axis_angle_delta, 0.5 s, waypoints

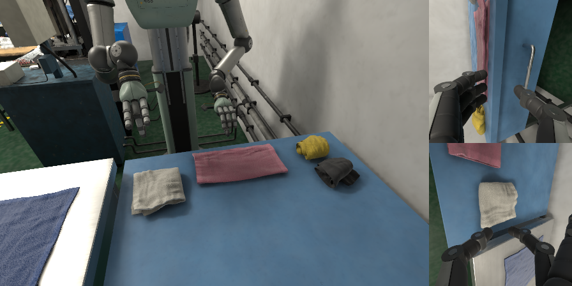R 624 -113 1000, 61 9 -79, 78 9 61, 24, tips 0 -22 145, 23 102 129, 0 20 146, -23 103 129. L 469 195 857, 91 0 -41, -41 1 -91, 43, tips 0 31 145, 23 -30 146, 0 -30 146, -23 -30 146. Base. Camera 1197 2 1378, -77 14 -62, 20 98 -2

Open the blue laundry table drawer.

right position: 0.0 0.0 -0.2; rotation: -0.57 0.46 -0.68 0.2; gripper: 2.4; thumb: 0.0 0.0 0.0; index: 0.0 0.1 -0.1; middle: 0.0 0.0 0.0; ring: 0.0 0.0 0.0
left position: 0.1 0.0 -4.3; gripper: 4.4; thumb: 0.0 0.0 0.0; index: 0.0 -0.1 0.0; middle: 0.0 -0.1 0.0; ring: 0.0 -0.1 0.0
